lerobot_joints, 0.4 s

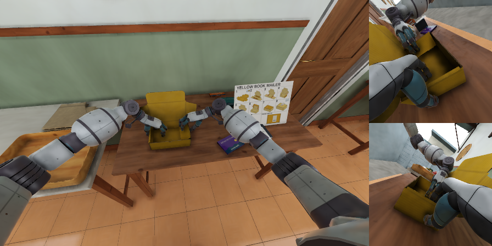R joints 56 34 -37 81 105 -69 -75, 706 -105 836, 1 45 -89, 2 89 45, 39, tips 22 29 153, 30 87 154, 6 88 154. L joints 74 37 -66 83 90 -65 -57, 713 100 804, 0 4 -100, 1 100 4, 61, tips 21 -17 153, 30 -102 154, 6 -96 154. Torso joints 494. Base. Head -9 47. Camera 183 -12 1460, 67 -10 -73, -15 -99 0
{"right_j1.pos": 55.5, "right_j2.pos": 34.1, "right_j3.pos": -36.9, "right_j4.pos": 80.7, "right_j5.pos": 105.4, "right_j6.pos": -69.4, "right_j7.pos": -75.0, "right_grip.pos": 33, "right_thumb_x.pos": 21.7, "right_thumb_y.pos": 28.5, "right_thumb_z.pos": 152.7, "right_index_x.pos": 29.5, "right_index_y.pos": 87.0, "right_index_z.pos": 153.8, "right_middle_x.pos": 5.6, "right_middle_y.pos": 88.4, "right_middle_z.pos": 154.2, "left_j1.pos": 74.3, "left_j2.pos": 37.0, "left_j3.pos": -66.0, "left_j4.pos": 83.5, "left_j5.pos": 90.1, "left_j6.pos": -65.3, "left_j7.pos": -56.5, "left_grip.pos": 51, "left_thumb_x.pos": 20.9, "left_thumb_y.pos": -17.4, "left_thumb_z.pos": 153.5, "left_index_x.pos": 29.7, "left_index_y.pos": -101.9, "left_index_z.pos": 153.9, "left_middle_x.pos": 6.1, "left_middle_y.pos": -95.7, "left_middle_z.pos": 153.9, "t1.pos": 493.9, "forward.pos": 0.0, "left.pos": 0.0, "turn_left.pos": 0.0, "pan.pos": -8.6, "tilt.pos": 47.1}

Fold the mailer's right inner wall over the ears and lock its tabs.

{"right_j1.pos": 59.7, "right_j2.pos": 35.0, "right_j3.pos": -43.0, "right_j4.pos": 83.3, "right_j5.pos": 95.2, "right_j6.pos": -69.2, "right_j7.pos": -66.1, "right_grip.pos": 26, "right_thumb_x.pos": 21.7, "right_thumb_y.pos": 33.3, "right_thumb_z.pos": 152.6, "right_index_x.pos": 29.5, "right_index_y.pos": 82.1, "right_index_z.pos": 153.9, "right_middle_x.pos": 5.6, "right_middle_y.pos": 84.5, "right_middle_z.pos": 154.1, "left_j1.pos": 74.4, "left_j2.pos": 36.6, "left_j3.pos": -66.9, "left_j4.pos": 83.2, "left_j5.pos": 88.6, "left_j6.pos": -65.2, "left_j7.pos": -56.0, "left_grip.pos": 39, "left_thumb_x.pos": 21.2, "left_thumb_y.pos": -22.6, "left_thumb_z.pos": 153.2, "left_index_x.pos": 29.6, "left_index_y.pos": -100.0, "left_index_z.pos": 154.4, "left_middle_x.pos": 6.0, "left_middle_y.pos": -95.9, "left_middle_z.pos": 154.0, "t1.pos": 493.1, "forward.pos": 0.0, "left.pos": 0.0, "turn_left.pos": 0.0, "pan.pos": -8.6, "tilt.pos": 47.1}
